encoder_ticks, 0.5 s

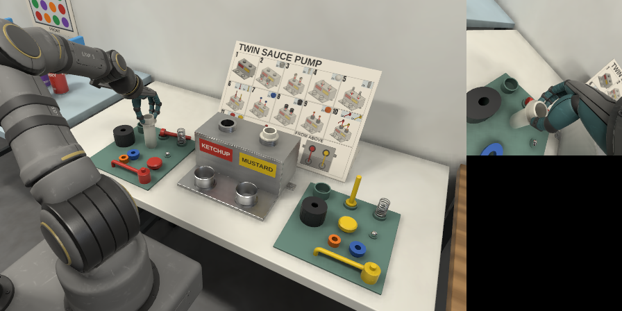R joints -80 46 -52 94 15 27 37, 497 298 101, 0 0 -100, 100 -5 0, 27, tips 13 19 104, 20 59 106, 5 59 105. Torso joints 535. Base. Camera -136 -322 616, 70 38 -60, 49 -87 2
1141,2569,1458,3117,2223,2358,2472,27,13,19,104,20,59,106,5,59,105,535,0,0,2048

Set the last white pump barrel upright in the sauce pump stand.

1126,2484,1412,3114,2184,2425,2443,12,14,36,100,19,50,104,5,51,103,535,0,0,2048
